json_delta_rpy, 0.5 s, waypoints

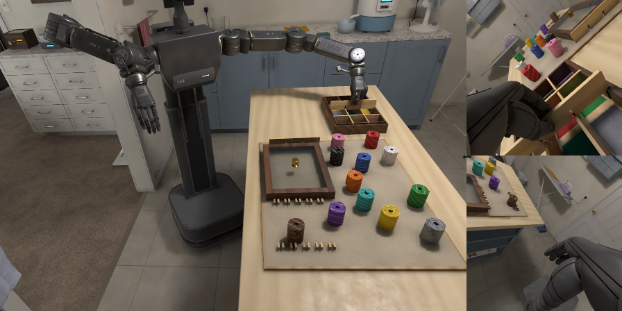R 503 -265 270, 0 0 -100, 100 0 0, 81, tips 13 -10 103, 18 89 104, 3 90 105, -11 90 102, -24 88 86. L 466 626 80, 6 -5 -100, -87 48 -7, 0, tips 13 -32 105, 21 -44 105, 6 -44 105, -9 -36 48, -18 -35 43. Base. Camera 1374 -367 723, -75 31 -59, 43 90 -7

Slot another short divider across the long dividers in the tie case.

{"right": {"position": {"x": -0.5, "y": 0.3, "z": 0.4}, "rotation": {"roll": 0.0, "pitch": -0.1, "yaw": 0.0}}, "left": {"position": {"x": 0.3, "y": -1.0, "z": -8.1}, "rotation": {"roll": 0.5, "pitch": 0.1, "yaw": 0.4}, "thumb": {"thumb_x": 3.8, "thumb_y": -30.4, "thumb_z": -15.9}, "index": {"index_x": -4.6, "index_y": 12.9, "index_z": -6.1}, "middle": {"middle_x": -2.1, "middle_y": 14.1, "middle_z": -8.2}, "ring": {"ring_x": 0.0, "ring_y": 0.0, "ring_z": -1.1}, "little": {"little_x": 0.6, "little_y": 0.9, "little_z": 1.0}}, "base": {"forward": -0.7, "left": 0.4, "turn_left": 0.0}}
